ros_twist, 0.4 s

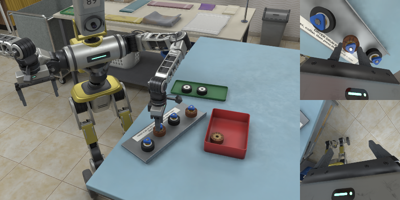R 345 -312 281, 0 0 -100, 0 -100 0, 110. L 496 122 70, 0 0 -100, 76 -66 0, 46. Base. Camera 1339 -310 891, -73 34 -59, 45 89 -5

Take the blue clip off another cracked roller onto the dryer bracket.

right_twist: {linear: {x: 0.000, y: 0.000, z: 0.000}, angular: {x: 0.00, y: 0.00, z: 0.00}}
right_gripper: {position: 0.110}
left_twist: {linear: {x: 0.000, y: -0.001, z: -0.001}, angular: {x: 0.00, y: 0.00, z: 0.00}}
left_gripper: {position: 0.000}
cmd_vel: {linear: {x: 0.000, y: 0.000}, angular: {z: 0.000}}
